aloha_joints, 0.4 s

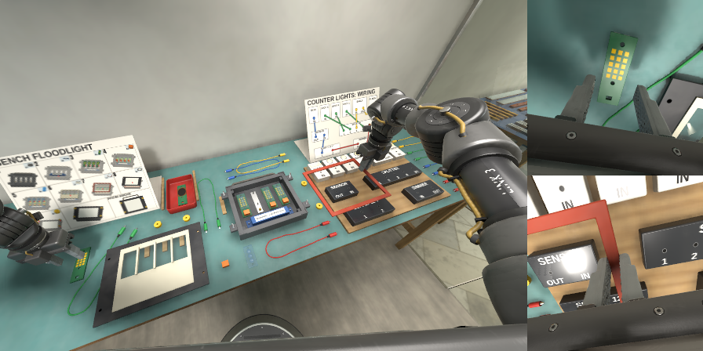R joints 92 23 -133 35 -64 35 -88, 664 -444 975, 0 0 -100, 30 -95 0, 13. L joints 95 79 -124 96 -61 -2 -56, 371 594 916, 0 0 -100, 30 -95 0, 48. Torso joints 839. Base. Camera 128 -4 1534, 67 -3 -74, -5 -100 0
[1.654, 1.376, -2.159, 1.669, -1.065, -0.033, -0.984, 0.44, 1.601, 0.409, -2.327, 0.609, -1.113, 0.604, -1.540, 0.12, 0.839, 0.000, 0.000, 0.000]

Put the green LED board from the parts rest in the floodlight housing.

[1.522, 1.338, -2.146, 1.616, -0.950, -0.039, -0.996, 0.44, 1.608, 0.414, -2.323, 0.619, -1.118, 0.602, -1.541, 0.00, 0.837, 0.000, 0.000, 0.000]
